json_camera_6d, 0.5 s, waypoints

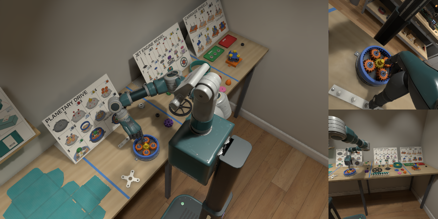R -155 139 1500, 1 61 79, 77 50 -39, 68, tips 15 -10 124, 15 102 125, 6 44 74, -10 40 66, -21 39 60. Base. Camera 1351, 0 -61 -79
{"arm": {"position": [-0.155, 0.139, 1.500], "rotation": [0.638, -0.610, 0.470, 0.770, 0.501, -0.395], "gripper": 0.068, "thumb": [0.015, -0.010, 0.124], "index": [0.015, 0.102, 0.125], "middle": [0.006, 0.044, 0.074], "ring": [-0.010, 0.040, 0.066], "little": [-0.021, 0.039, 0.060]}, "base": [0.000, 0.000, 0.000]}

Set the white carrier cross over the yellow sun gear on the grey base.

{"arm": {"position": [-0.156, 0.141, 1.489], "rotation": [0.637, -0.610, 0.471, 0.770, 0.501, -0.394], "gripper": 0.062, "thumb": [0.015, -0.004, 0.124], "index": [0.015, 0.099, 0.125], "middle": [0.006, 0.044, 0.073], "ring": [-0.010, 0.040, 0.066], "little": [-0.021, 0.039, 0.060]}, "base": [0.000, 0.000, 0.000]}
